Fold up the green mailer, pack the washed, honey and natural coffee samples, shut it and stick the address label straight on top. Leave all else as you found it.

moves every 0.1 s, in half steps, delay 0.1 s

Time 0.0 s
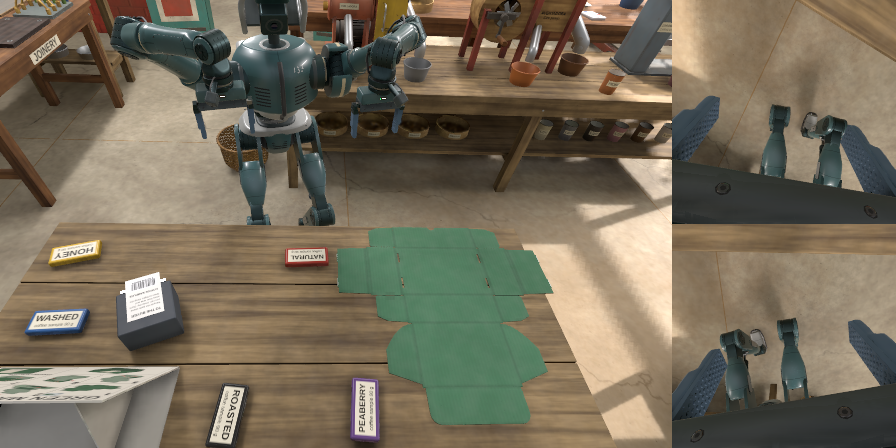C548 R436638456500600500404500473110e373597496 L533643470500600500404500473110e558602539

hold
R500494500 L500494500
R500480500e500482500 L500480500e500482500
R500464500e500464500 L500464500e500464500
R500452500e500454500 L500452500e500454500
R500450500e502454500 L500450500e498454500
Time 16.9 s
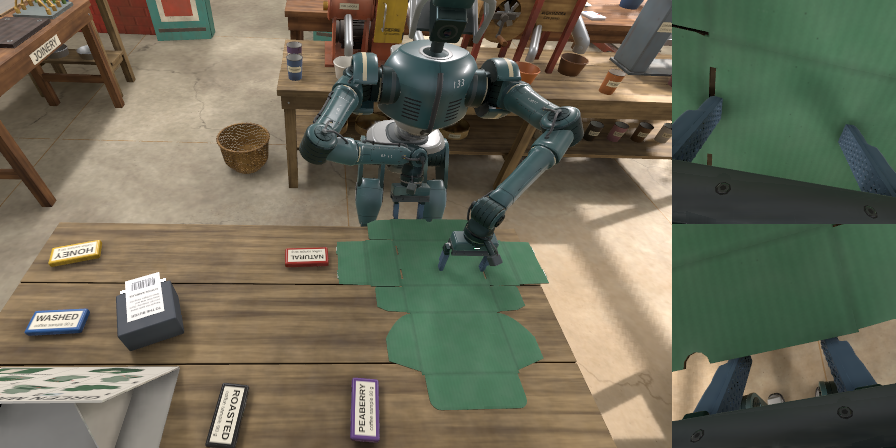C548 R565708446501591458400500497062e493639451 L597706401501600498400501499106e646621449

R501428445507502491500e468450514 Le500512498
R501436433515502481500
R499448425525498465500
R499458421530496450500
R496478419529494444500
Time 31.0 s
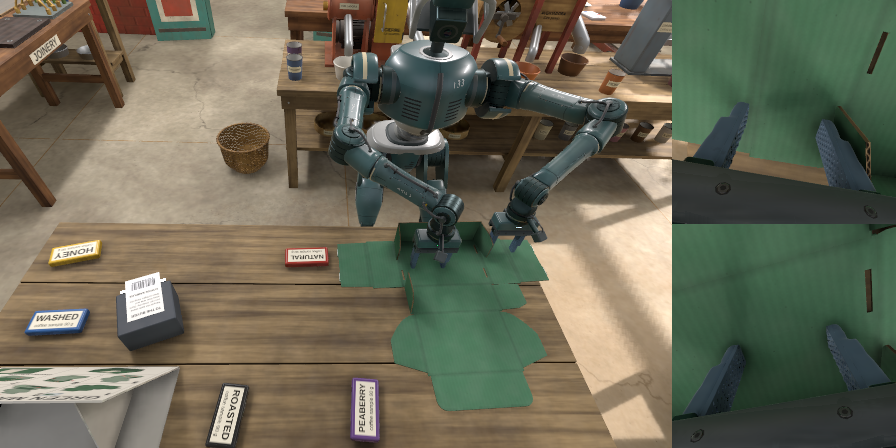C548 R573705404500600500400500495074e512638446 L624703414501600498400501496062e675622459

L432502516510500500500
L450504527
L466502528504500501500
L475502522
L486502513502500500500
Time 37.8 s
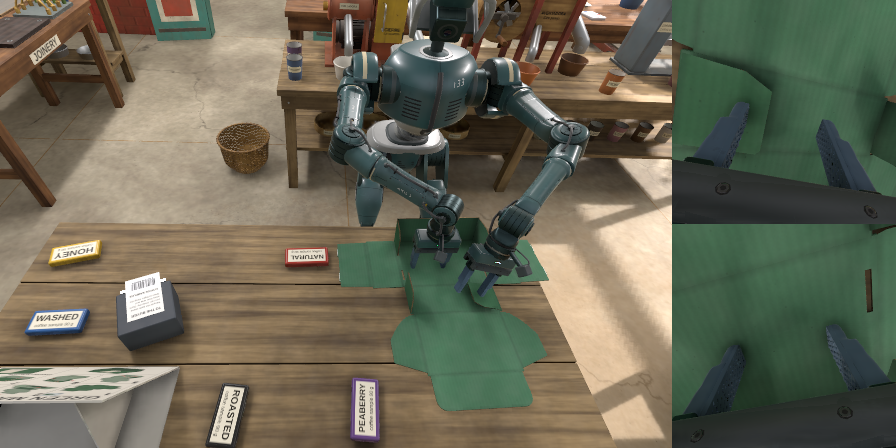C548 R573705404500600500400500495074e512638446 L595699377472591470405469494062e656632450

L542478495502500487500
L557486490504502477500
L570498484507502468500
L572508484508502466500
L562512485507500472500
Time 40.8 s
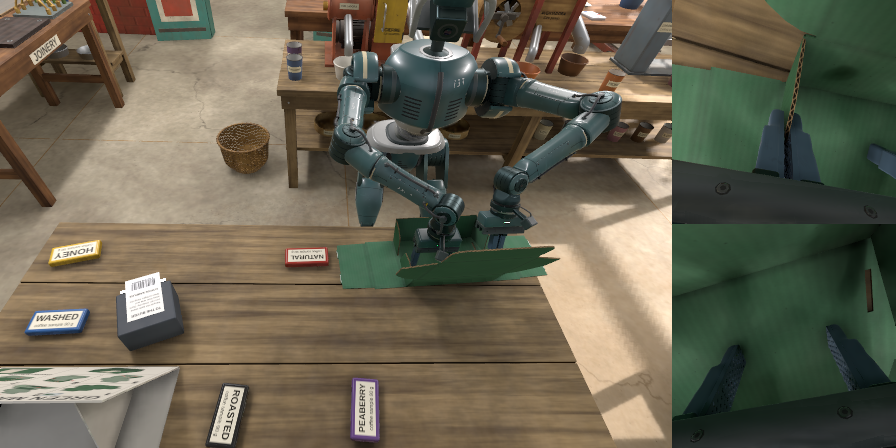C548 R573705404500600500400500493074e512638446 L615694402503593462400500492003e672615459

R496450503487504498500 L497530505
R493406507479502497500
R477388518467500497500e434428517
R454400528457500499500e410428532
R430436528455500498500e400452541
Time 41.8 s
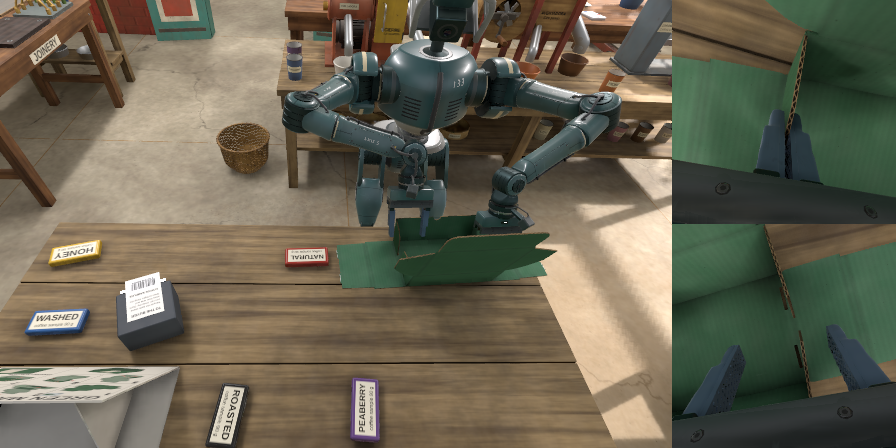C548 R554686410503588453400501494074e481626458 L615695402503593464400501492002e672615459

R505566471
R504548477
R502528487
R501512494
hold
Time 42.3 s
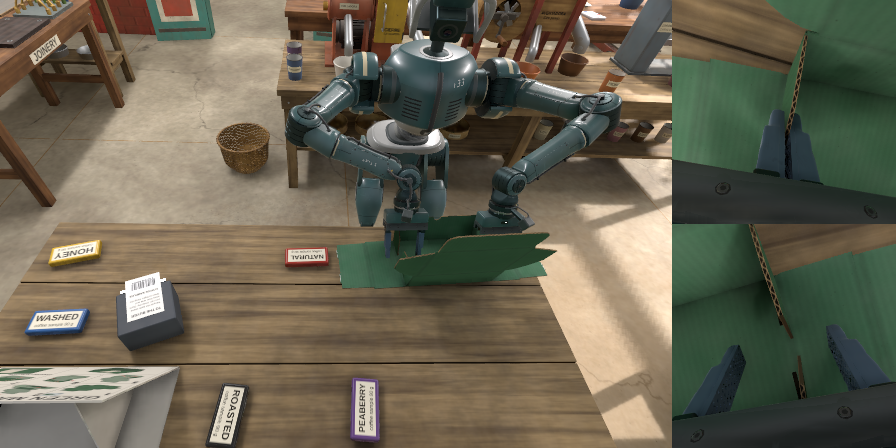C548 R554698405503588453400501494074e484632456 L615695402503593464400501492002e672615459

hold
R500502500500494502460 L498528502500502502500
R498502500500492502460e496492503 L498532502494502501500
R498504500500494502460 L499534504488502500500
R500508498502498502460 L501536506486502498500e500508498
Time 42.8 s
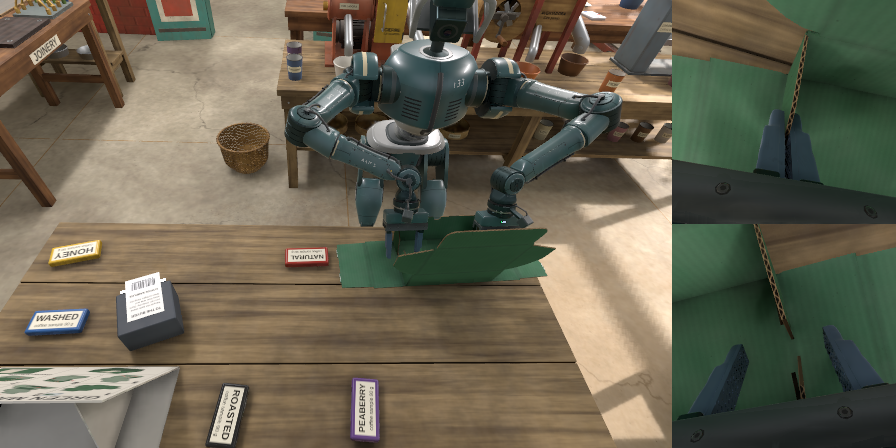C548 R554698405504588453400500491059e483631456 L614695402503591458400500493002e672616459

R501512496506500501460 L501536508481502497500
R501520492510500500467 L501536508479502497500
R500524490514500500500 L501532508482500499500
R500524490516500501500 L501528506487500498500
R501524494516500501500
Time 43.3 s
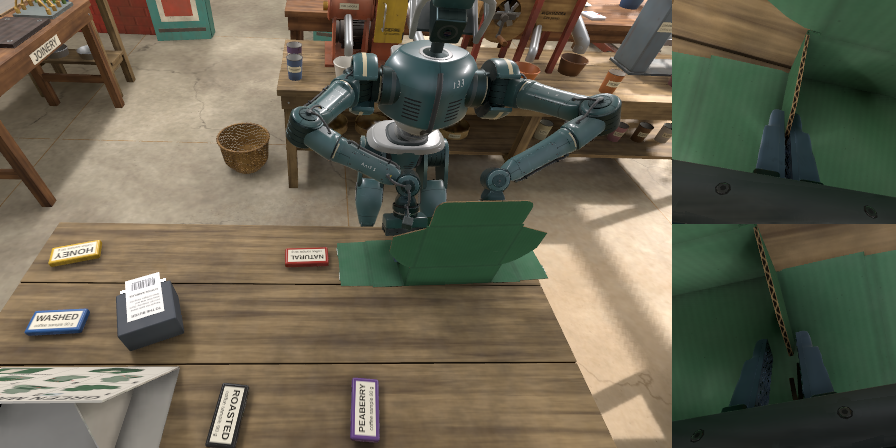C548 R554702404504592461400500490014e486632454 L614698404505582442400501493002e672617459

R501526496514500502500 L501528506492500499500
R499532494511500502500
R497538494
R495536497
hold
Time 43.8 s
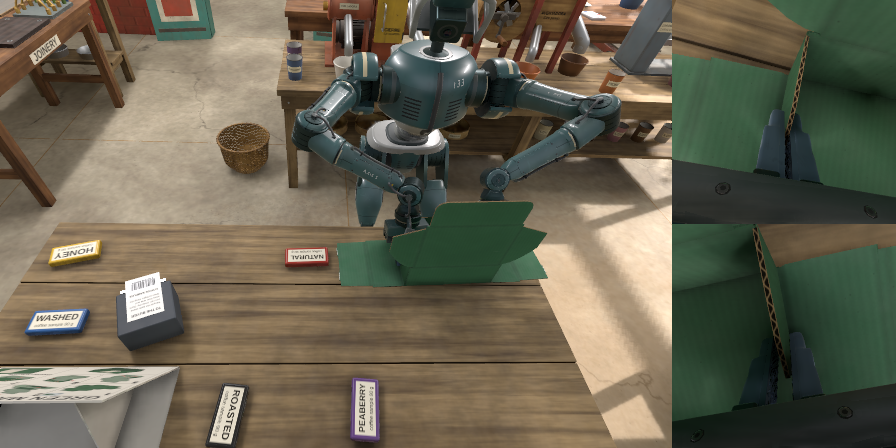C548 R555704404503595469401500490013e488634453 L614698404504580441400501494002e673617459

hold
hold
R495530495498500500487
hold
hold
hold
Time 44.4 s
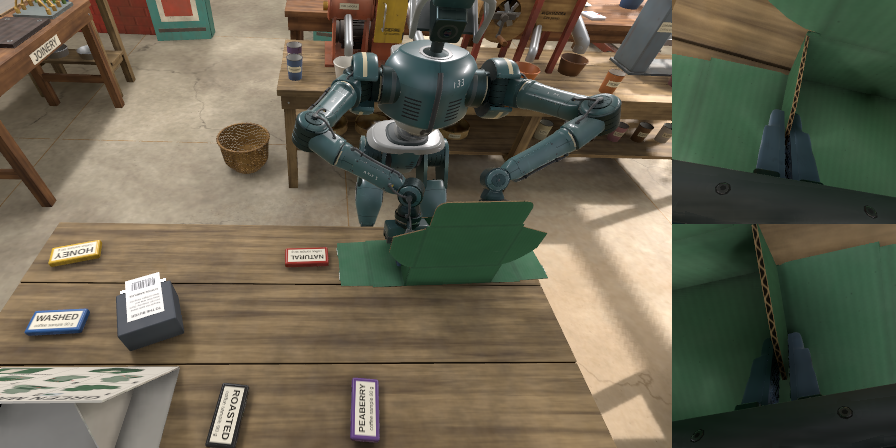C548 R555704403502595470400499490004e489634453 L614698404504580441400501494002e673617459

hold
hold
hold
hold
R499532496 L501526506496500499540
L501522506496500499540
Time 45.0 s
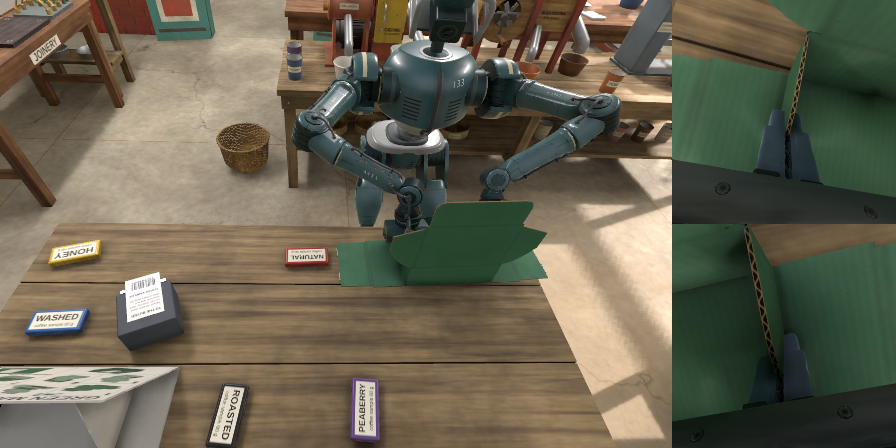C548 R554704403502595470400500491003e488634453 L614698404505580441400501493006e673617459

L501514506500500500540
L503502506508500501540
L503474506529498501540e510488509
L503440508545498504500e517478515
L509420519536500506500e527468526
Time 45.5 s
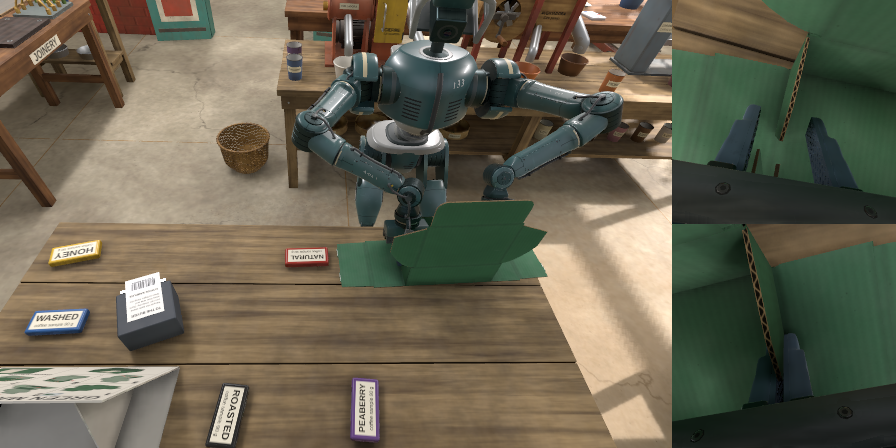C548 R554704403503595470400500491003e488634453 L615692406504590457400501493051e674614461

L524422524513500506500e539466538
L558452521497500507500e566484556
L591482513493500509500e587508572
L615504509494500511500e598528587
L619518506494500511500
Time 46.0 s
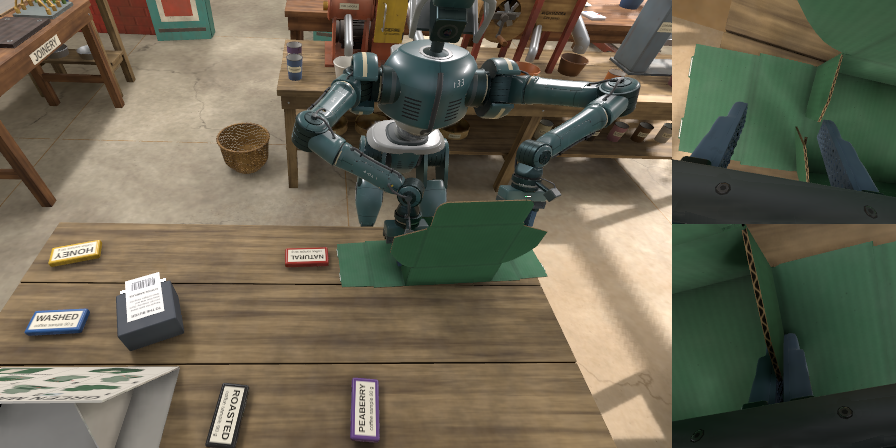C548 R554704403503595470400500491003e488634453 L632681412497591459400494493064e693613477

L604548503497500509500
L579578501499498504500
L546590498
L522586498500500500500
L506566497
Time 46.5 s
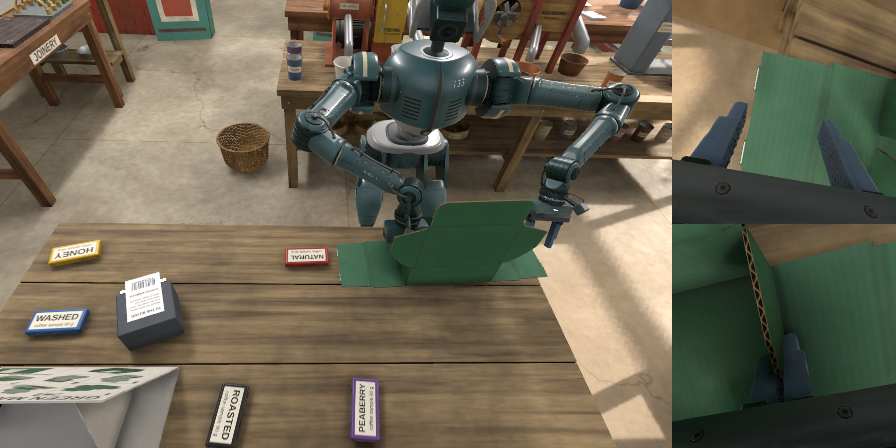C548 R554704403503595470400500491003e488633453 L650698413494590457401490493064e703624487

L502544498e501524496
L500528498
L500524498
L499520496
L499518496
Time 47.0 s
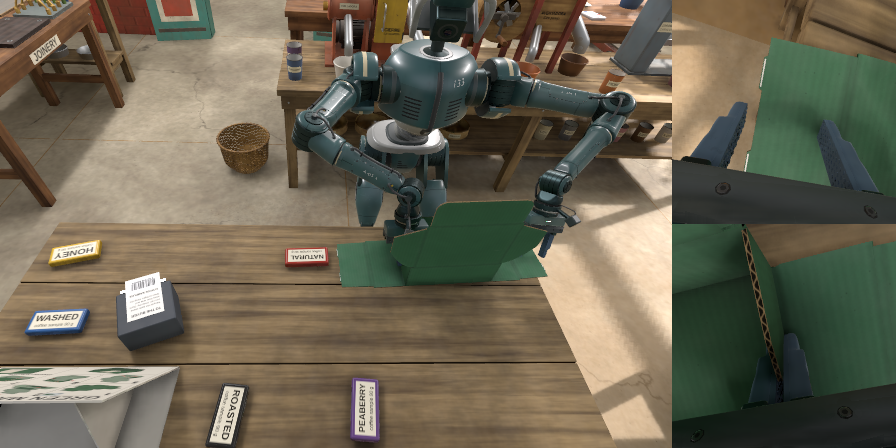C548 R554704403503595470400500491003e488633453 L651706413494590457401490493064e703628486

hold
hold
L496506499502498500500
L492502503
L489500506
L490498504500498500500
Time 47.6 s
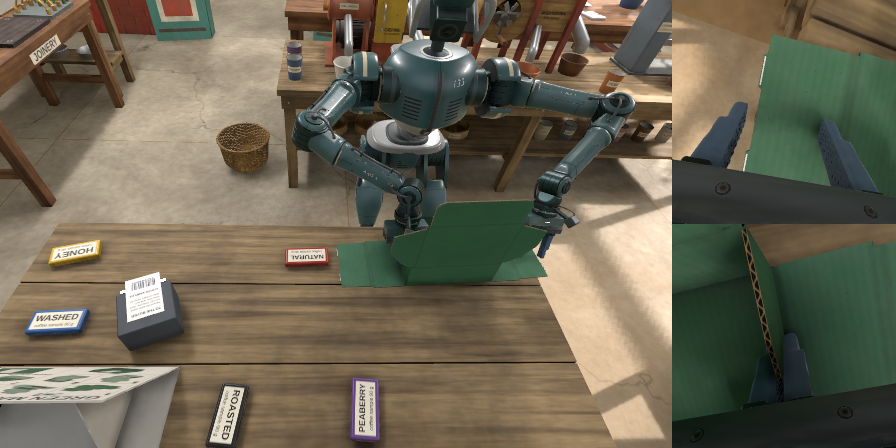C548 R554704403503595470400500491003e488633453 L650706414493590457401489492064e703628486

L488498500
L487498498
L491496497
L491490497
L491482495
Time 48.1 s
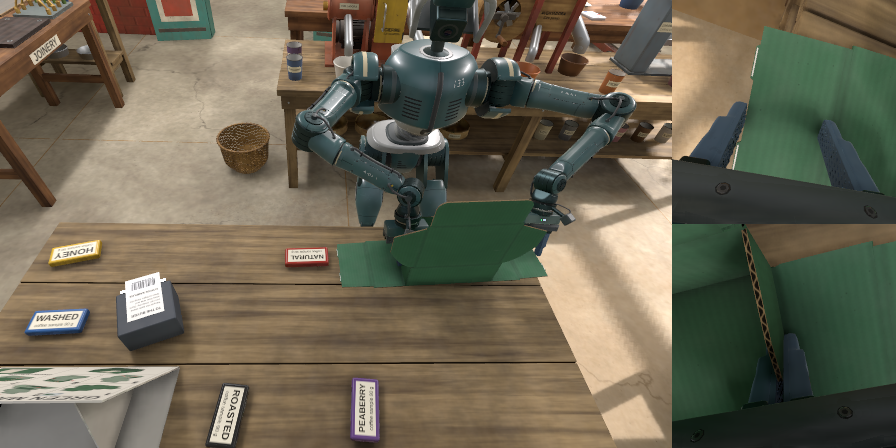C548 R554704403503595470400500491003e488633453 L648705415495590457401490491065e702628485

L487472496
L479460495
L467450495
L450446492501502506500
L434446491500502514500
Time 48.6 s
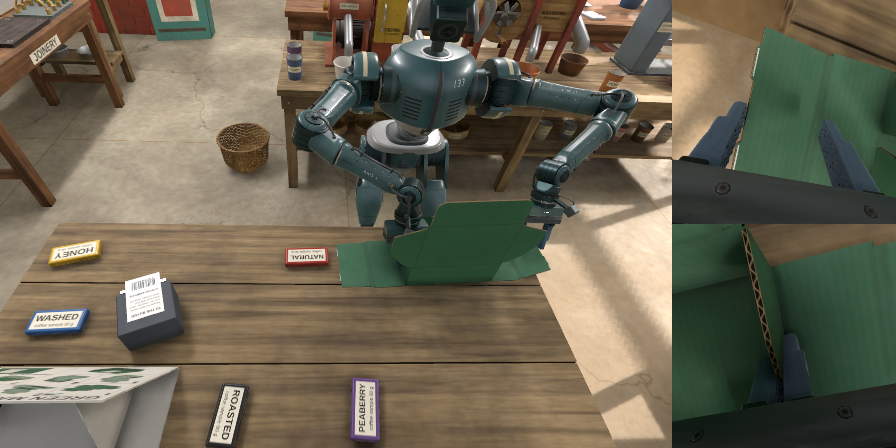C548 R554704403503595470400500491002e488633453 L645694414496590457401490490066e701624484

L417458490498502527500e485484482
L415470490498502535500
L430482492497502531500
L454492494500500522500
L491500497501500508500
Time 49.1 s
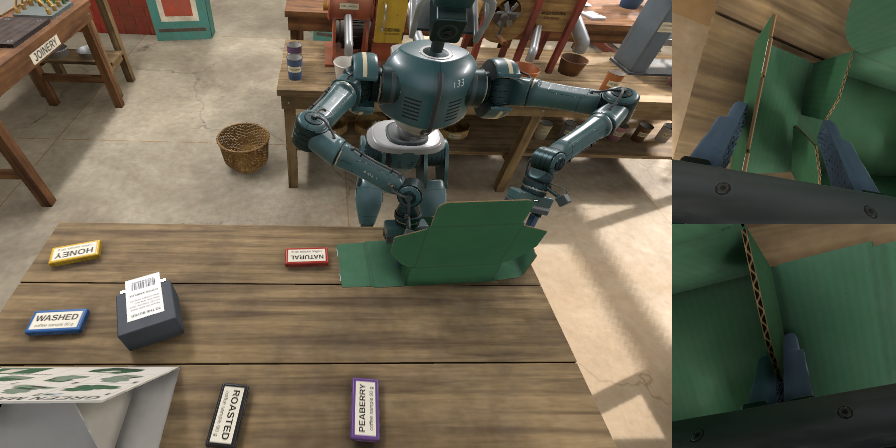C548 R554704403503595470400500491002e488634453 L627685413476586455405469492065e698622480

L528502499503502495500
L571498502505502483500
L604496505507500472500
L625502507509500468500e526498546
L631510508509502468500e527500550
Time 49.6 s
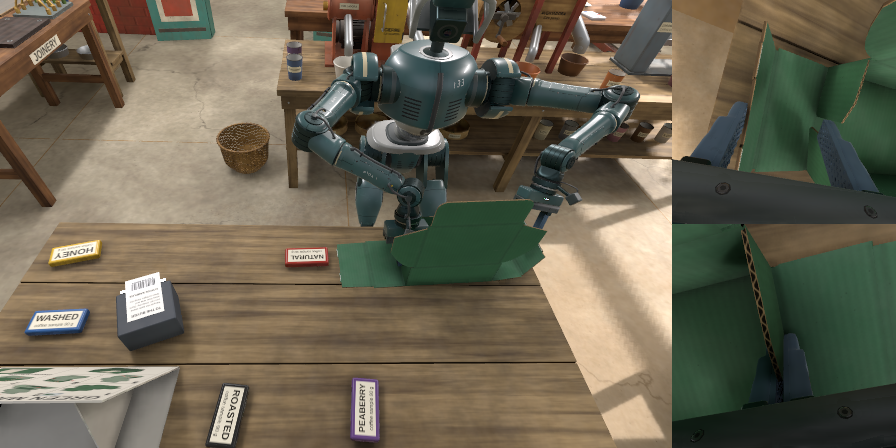C548 R554704403503595470400500491002e488634453 L642684414486590459402481491064e704622489

L621530506506502473500e524512545
L598552504503500479500e518518533
L559574502502498487500
L522580498
L485556496502500498500
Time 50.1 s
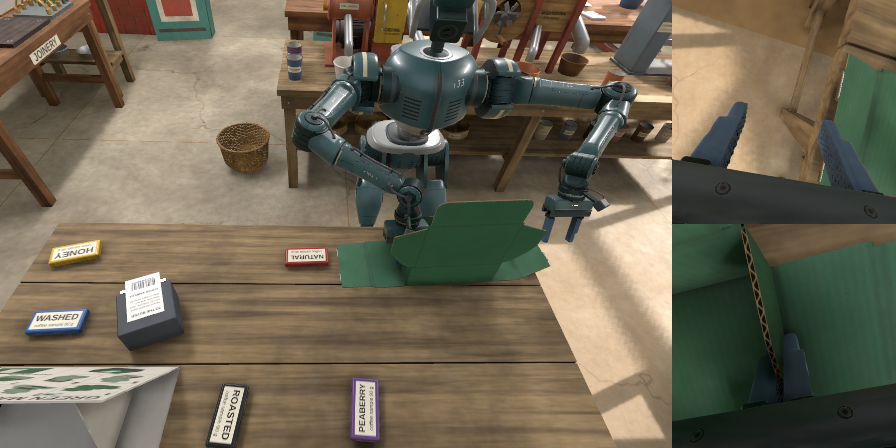C548 R554704403503595470400500491002e488634453 L666696416503593462400499491064e707627495

L461522495
L442492492500500502500
L428478492
L413476490501502506500
L414484492503502508500
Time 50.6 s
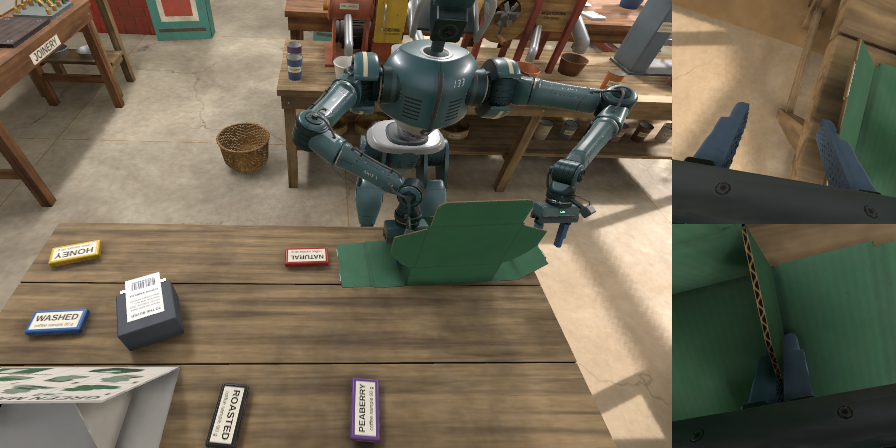C548 R554704403503595470400500491003e488634453 L655694415501592461400497491063e703624487

L424486495504502511500e473484462
L426480494501502518500
L422474493498502527500
L424478493499500531500
L423484491499500533500
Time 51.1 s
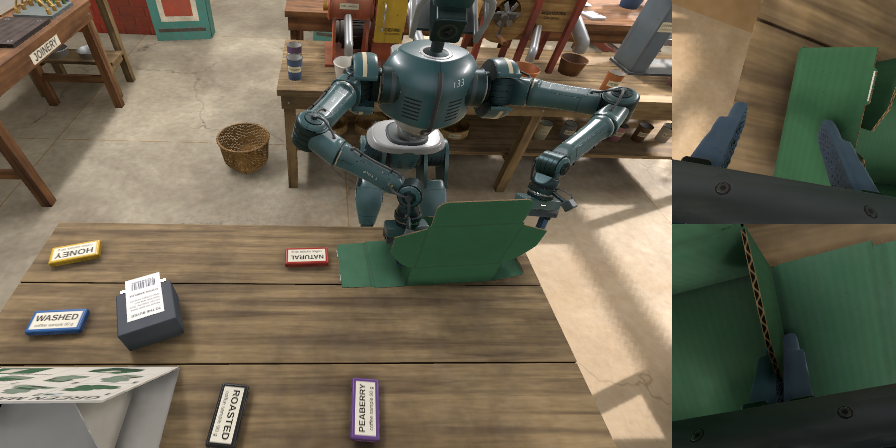C548 R554704403503595470400500490002e488634453 L634688414485591461402481491064e699623481

L423490491497502531500
L425498490498502525500e482500477
L428502492500500514500e467494463
L432508491502500498500
L442512492503500481500
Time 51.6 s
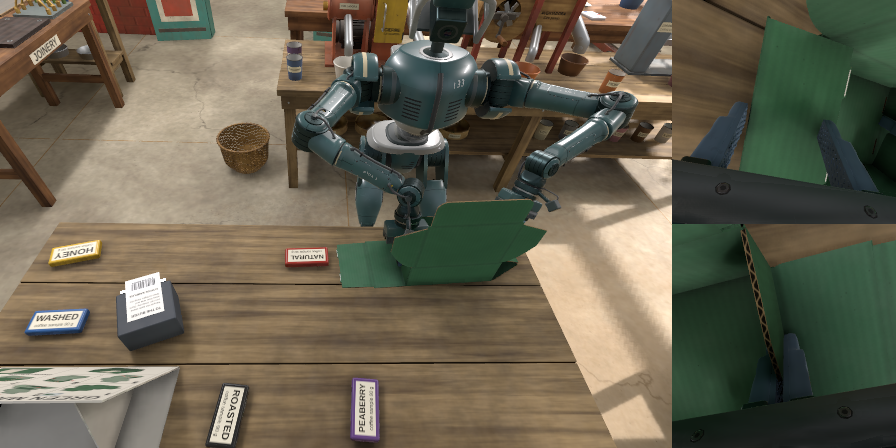C548 R554704403503595470400500490002e488634453 L615686412468586460408462492065e692622473

L461528495504500463500
L481542495506500452500
L506558497506500452500
L526574500507500458500
L549588502509500468500
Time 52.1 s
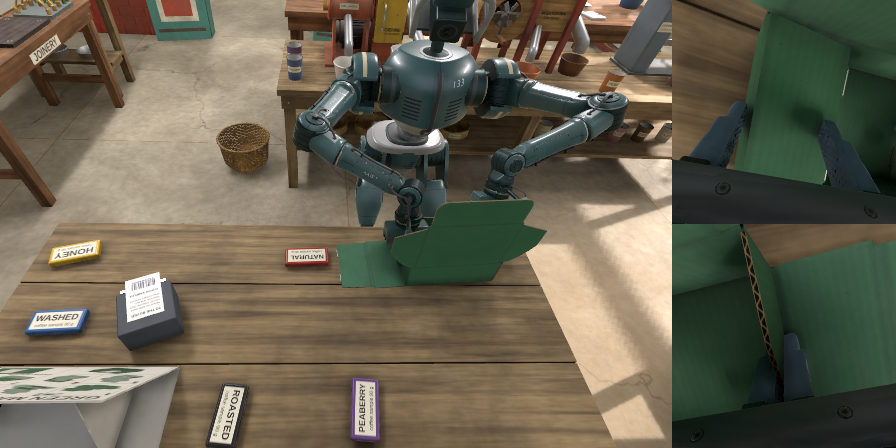C548 R554704403503596471400500491003e489634453 L607687411493591459401489492066e676616461

L563602503512498474500
R501508494502500500500 L501508492502500500500
L499506492504498497497
hold
hold
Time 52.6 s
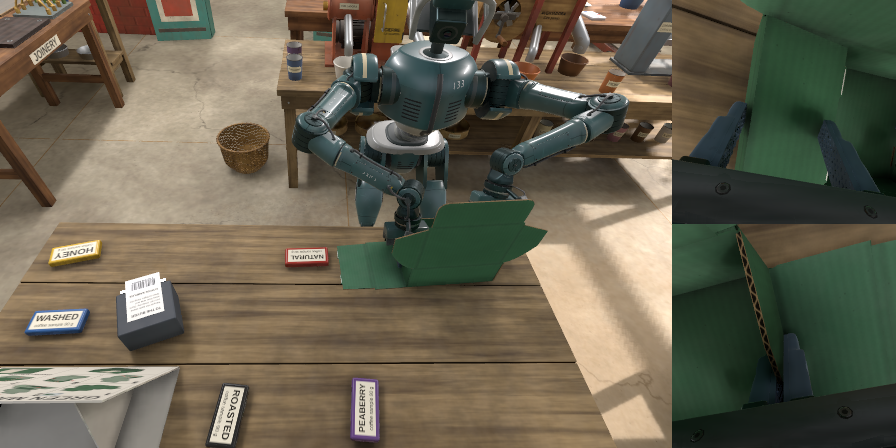C548 R555704402503596471400500491003e489634453 L607688410491590458401487494066e678617462

hold
hold
hold
L500486498503496495500
L499466496507494493500
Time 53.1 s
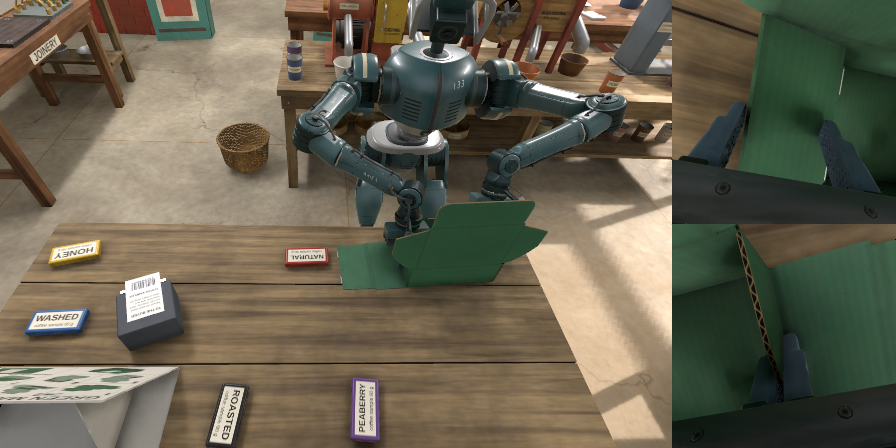C548 R555704402503596471400500491002e489634453 L607687410494591458401490493066e676616461

L497438492510496488500
L498422490510496486500e469452499
L497430492508498486500
L499450494506500489500
L499476496
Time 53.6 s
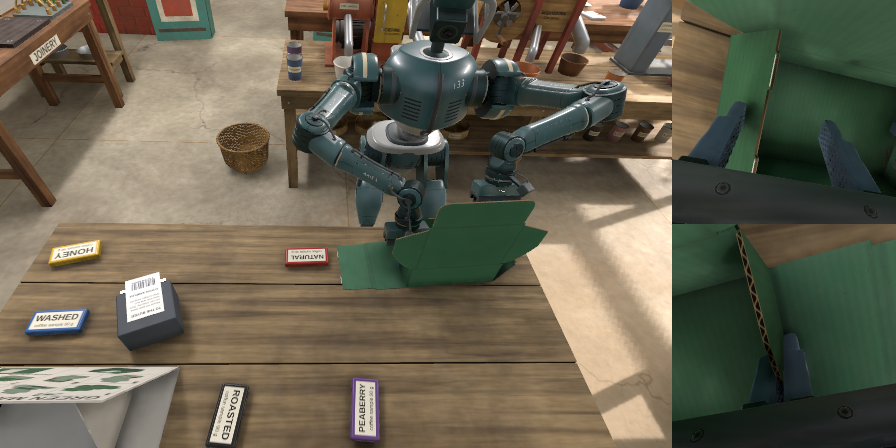C548 R555704402503596471400500491002e489634453 L606671409505594465401501490066e669606461

hold
hold
hold
hold
hold
L500502500
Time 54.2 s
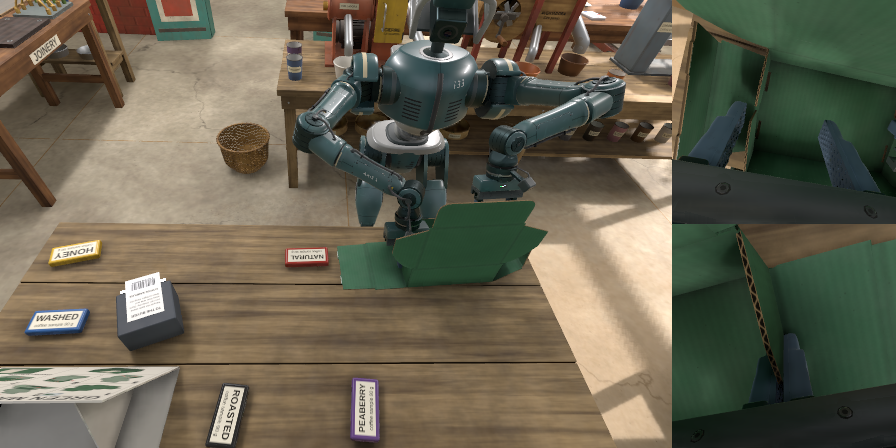C548 R555704402503596471400500491002e489634453 L606669408506594466401503490066e669606461

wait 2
L508514501500500500460
L520528501500500500460
L534550498500498500460
L540566495500498500467
L531574493
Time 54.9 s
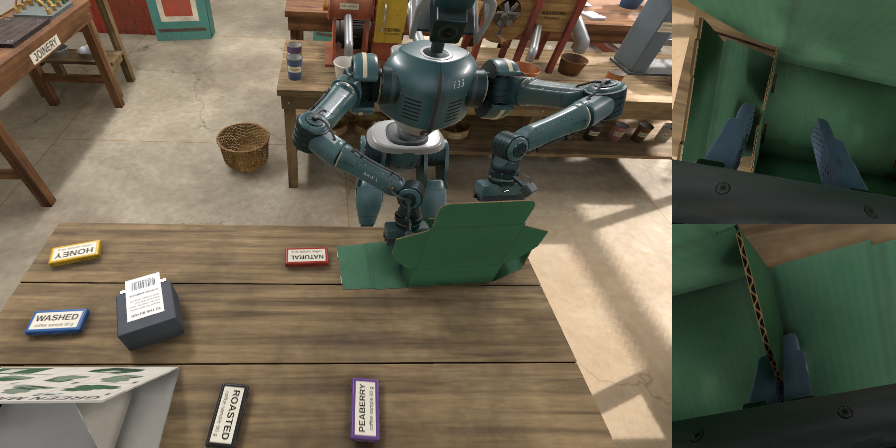C548 R555704402503596471400500491002e489634453 L611676408507594466401503489043e673611461

L518568489
L509566484
L505564483e492526487
L504554485
L502538489
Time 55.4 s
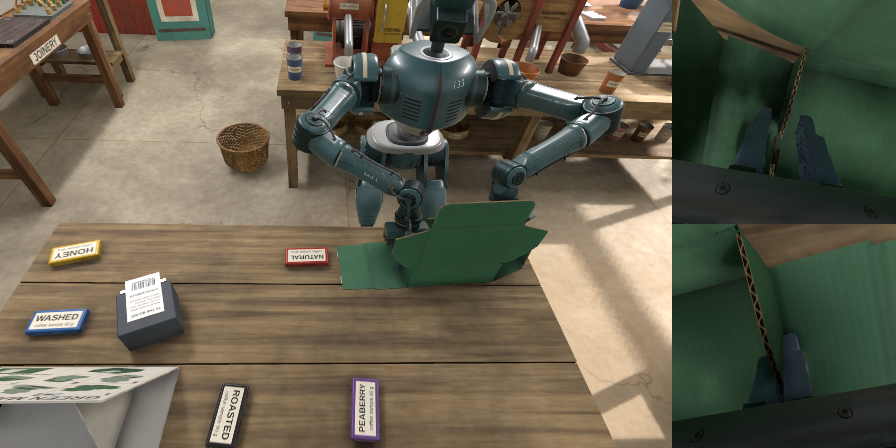C548 R555704402503596471400500491002e489634453 L615694405507594466401503489024e673618459

L501522496
L500508498
hold
hold
hold
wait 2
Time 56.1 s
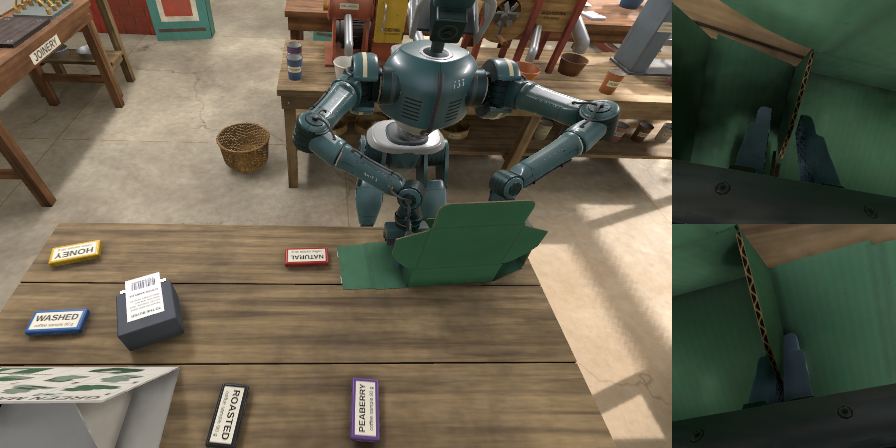C548 R555704402503596471400500491002e489634453 L616698404507594466401503489024e673620458

L500498500
hold
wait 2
L500500498500500500476
hold
hold
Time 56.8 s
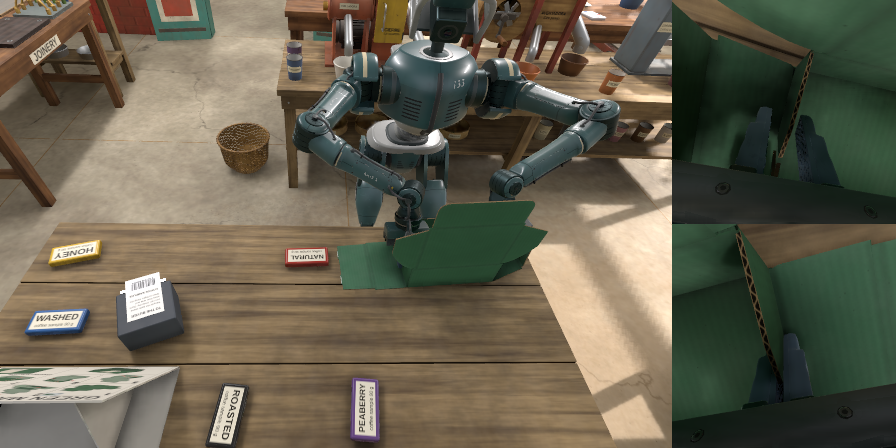C548 R555704402503596471400500491002e489634453 L616697404507594466401503489014e673620458

hold
L500502500
hold
hold
hold
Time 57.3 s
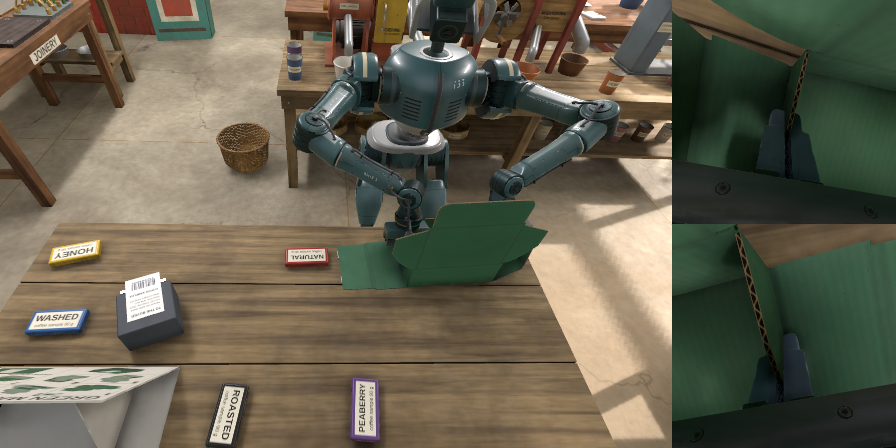C548 R555704402503596471400501491002e489634453 L615697404505594466401502490002e673620458

R500500500500500500500
hold
hold
hold
R500500500500500500511
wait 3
